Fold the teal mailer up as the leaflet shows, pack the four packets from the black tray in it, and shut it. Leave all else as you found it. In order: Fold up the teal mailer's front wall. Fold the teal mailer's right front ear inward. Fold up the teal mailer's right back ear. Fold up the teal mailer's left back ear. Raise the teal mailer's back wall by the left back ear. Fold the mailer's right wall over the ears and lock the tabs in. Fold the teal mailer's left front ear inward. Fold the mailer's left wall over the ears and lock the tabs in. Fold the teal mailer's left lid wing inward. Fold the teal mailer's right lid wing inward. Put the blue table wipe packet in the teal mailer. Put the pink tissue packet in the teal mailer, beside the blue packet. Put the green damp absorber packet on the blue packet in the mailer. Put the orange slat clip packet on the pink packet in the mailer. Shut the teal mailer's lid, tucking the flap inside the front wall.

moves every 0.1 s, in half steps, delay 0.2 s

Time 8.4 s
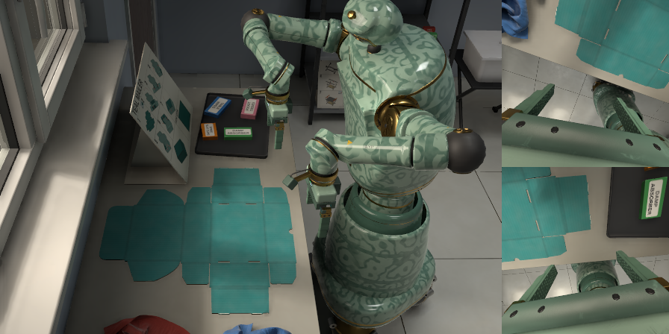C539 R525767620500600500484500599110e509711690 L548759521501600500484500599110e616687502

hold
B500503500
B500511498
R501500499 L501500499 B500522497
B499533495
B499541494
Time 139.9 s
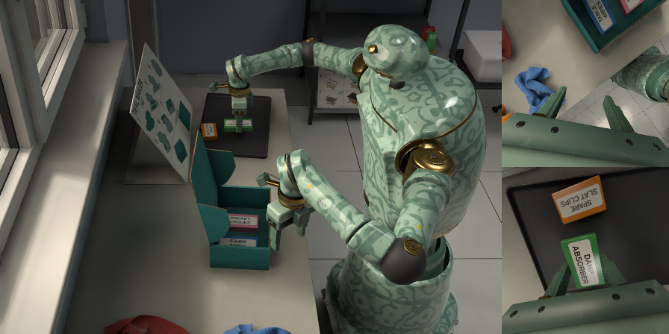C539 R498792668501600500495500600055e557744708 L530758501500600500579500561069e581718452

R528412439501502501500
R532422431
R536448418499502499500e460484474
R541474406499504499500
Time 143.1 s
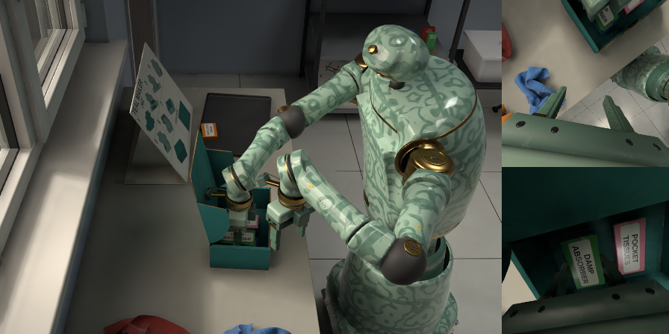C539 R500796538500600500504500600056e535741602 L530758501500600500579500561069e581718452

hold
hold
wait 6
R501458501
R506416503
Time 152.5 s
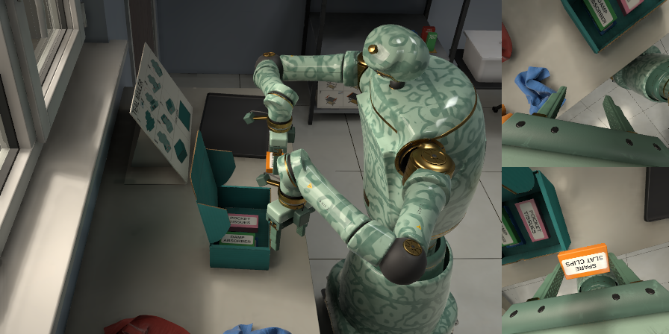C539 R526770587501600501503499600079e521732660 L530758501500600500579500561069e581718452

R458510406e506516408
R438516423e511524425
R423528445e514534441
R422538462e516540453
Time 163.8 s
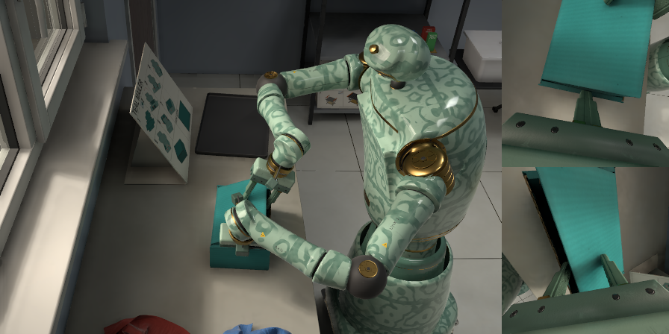C539 R511778556463593501407463503056e521730627 L504786519501590543600501497000e568744463

R518520499499500463500
R516522499499500469500
R513524499498500477500
R507524499501500486500
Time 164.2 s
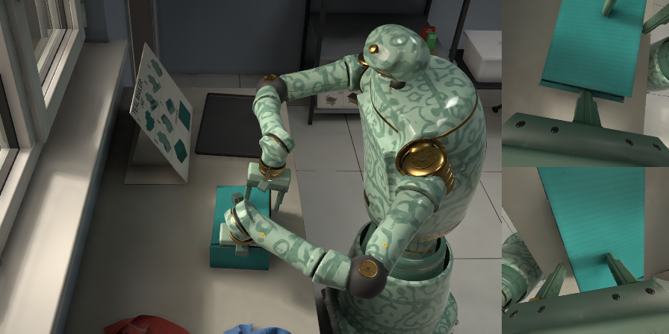C539 R515780556485599501401485504074e522733627 L504786519501590543600501497000e568743463

R503516500
R501508499500500497503
Re503514500
hold
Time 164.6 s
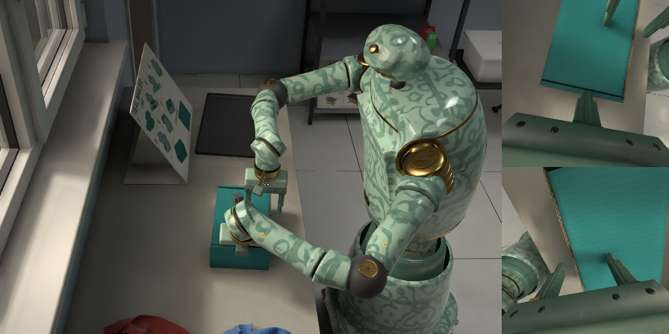C539 R517784556499600500400499504074e522736627 L504786519501590543600501497000e568743463

hold
hold
R494484505 L500500500496500498500
R487464515 L501480501492500500500
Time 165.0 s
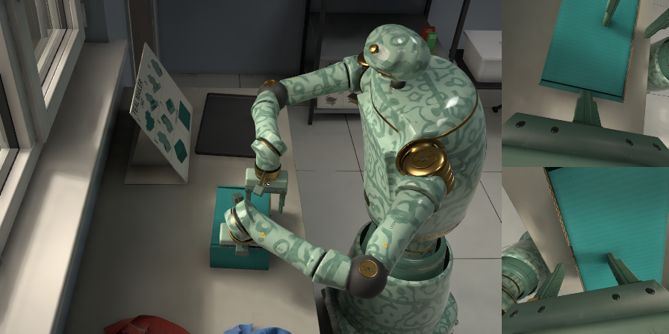C539 R517784556499600500400499504077e522737627 L504786519501590543600501497000e568743463

R468466540 L501474507482500501500
R456482562 L501478513469500501500
R444496575 L497490514463500501500
R446502574 L495494513462500500500
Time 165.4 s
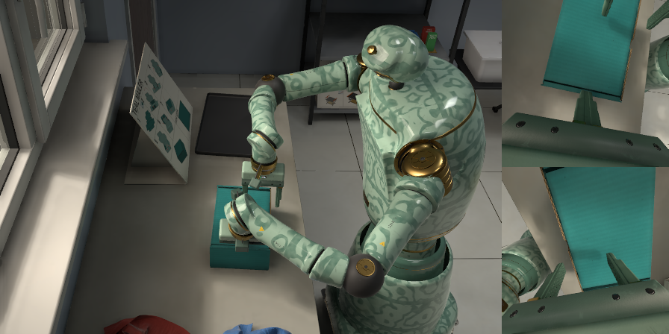C539 R514779559500600500400500504077e521734631 L504783520501593538600500497000e566741463

R459510562 L498494510462500500500
R475520547e504524537 L498496510466500501500
R489526526 L499508501476500500500
R495528510 L500522494487500501500
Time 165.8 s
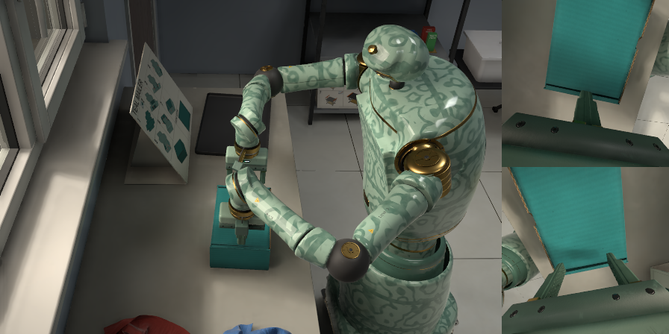C539 R504779574500600500400500504077e520734644 L503781522500599512600500496000e557735469

R500528500 L502528493
R503532500 L502528496
R501534501 L499528499
R501532501 L497532500
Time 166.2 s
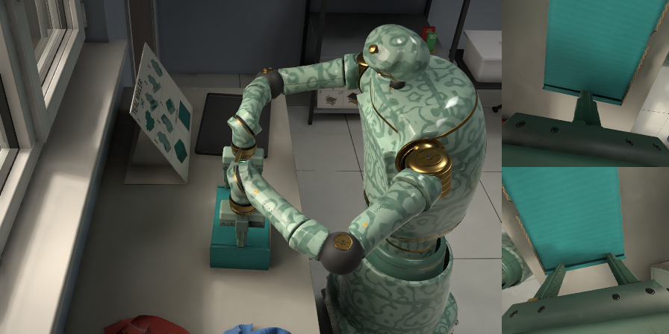C539 R502783577499600499400500504077e521738647 L503784522499600500600501496000e555735471

hold
hold
hold
L499532499500500497500
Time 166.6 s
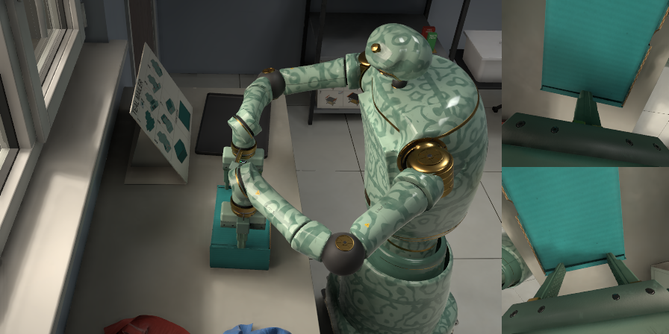C539 R502783578499600499400499504077e521739646 L503785522498600500600502496000e555736471

R503518500 L499520499
R503490500 L501490499
R513462505501504499500 L510462493501496499514
R531438513500512500500 L528440486501490501500
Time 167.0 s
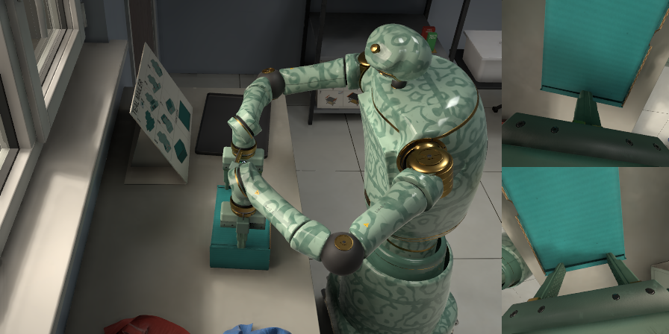C539 R502783578500600500400500504077e521738646 L503785522499600499600501496000e555736471

R551432524499520501505 L551436475501480501528
R566444534500528500500 L565446462500472500500
R573452542501532499504e502448547 L573452455501468499525
R577452543501534499500 L577454454501468499500
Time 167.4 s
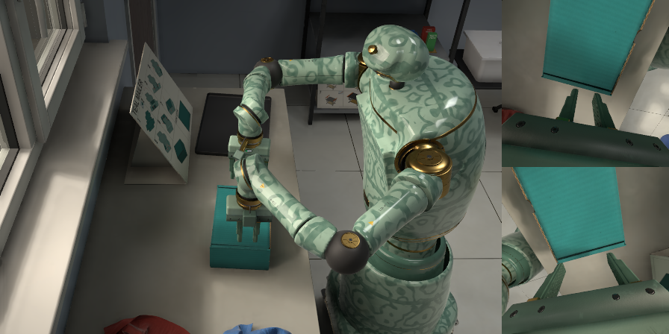C539 R508773580499600500401500511082e520729651 L508776519499600500600501504040e558729467

R580452543500534497504 L579454453500466497524
R579452542500534497500 L579454453500466497500
R568462536501528499500 L565462462500472497500
R537480520501516499500 L536480480500484497500
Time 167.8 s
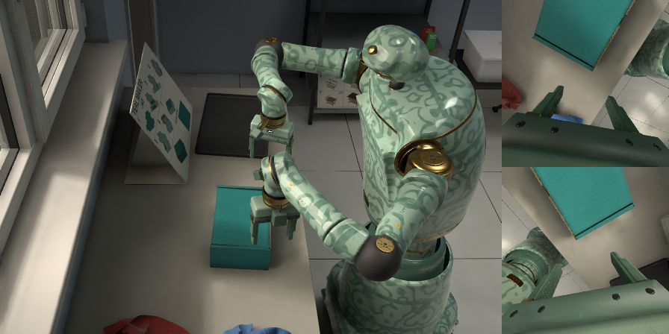C539 R521765587499600500405499531090e521718660 L521767511498600500597502524079e572721456

R511494506 L510496493
hold
hold
hold
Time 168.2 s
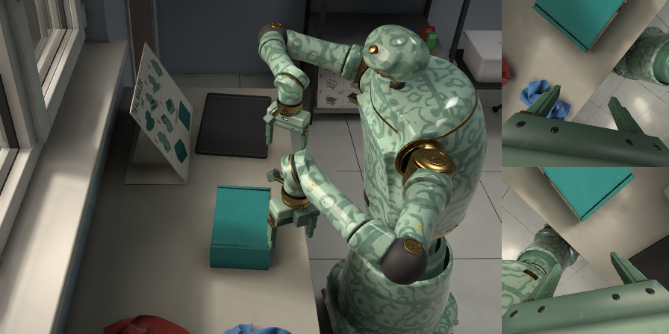C539 R532758593499600500411500546090e522710665 L531761504499600500592501539090e581718452

hold
R503500500
hold
R504498502
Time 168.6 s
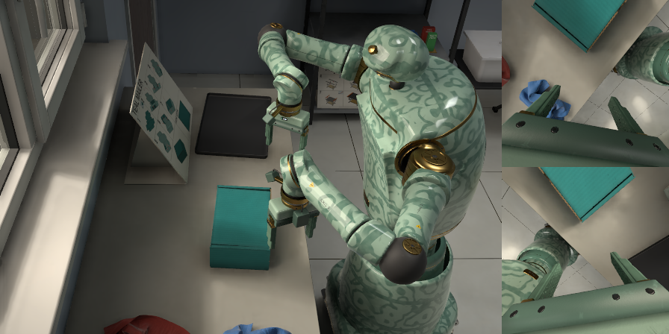C539 R532758593500600500411500546090e522710664 L531761504500600500592500539090e581718452

hold
hold
hold
hold
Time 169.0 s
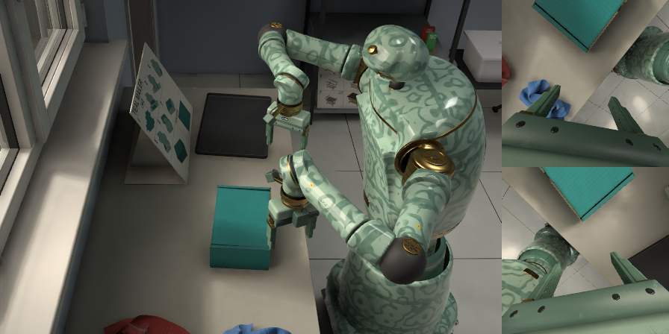C539 R532758593500600500411500546090e523710665 L531761504500600500592500539090e581718452

hold
hold
hold
hold
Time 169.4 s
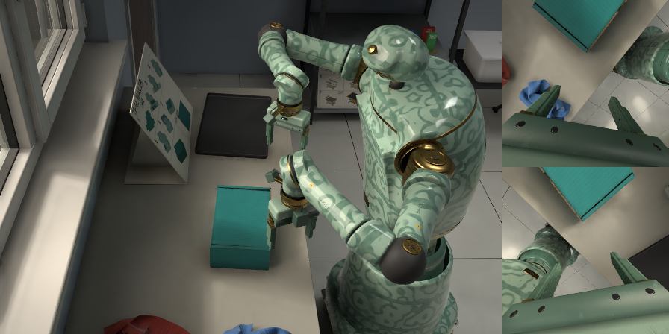C539 R532758593500600500411500546090e523710665 L531761504500600500592500539090e581718452

hold
hold
hold
hold
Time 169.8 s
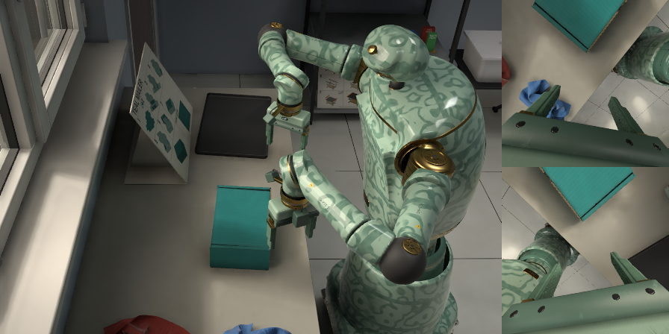C539 R532758593500600500411500546090e522710665 L531761504500600500592500539090e581718452

done
